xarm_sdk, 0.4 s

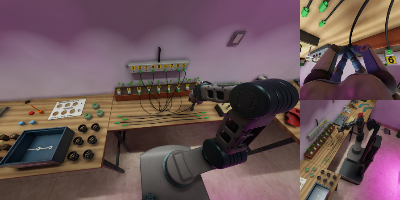R 480 -277 127, 47 -39 -79, 88 21 42, 0, tips 0 -12 160, 14 0 159, 0 -2 153, -11 0 158. Base. Head -8 50. Camera 16 152 726, 64 -9 -77, -14 -99 0
arm.set_servo_cartesian([480.5, -277.1, 126.9, 152.1, 26.0, 90.2])
arm.set_gripper_position(0)
arm.move_thumb(0.0, -12.3, 159.6)
arm.move_index(13.8, 0.0, 159.5)
arm.move_middle(0.0, -1.6, 153.2)
arm.move_ring(-11.0, 0.0, 158.5)
base.move(0.0, 0.0, 0.0)
head.move(-8.1, 49.9)

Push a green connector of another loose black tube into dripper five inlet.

arm.set_servo_cartesian([491.7, -271.6, 137.5, 152.1, 25.2, 107.3])
arm.move_thumb(0.0, 31.7, 120.6)
arm.move_index(-42.2, 0.0, 97.5)
arm.move_middle(0.0, -43.6, 102.2)
arm.move_ring(42.0, 0.0, 98.4)
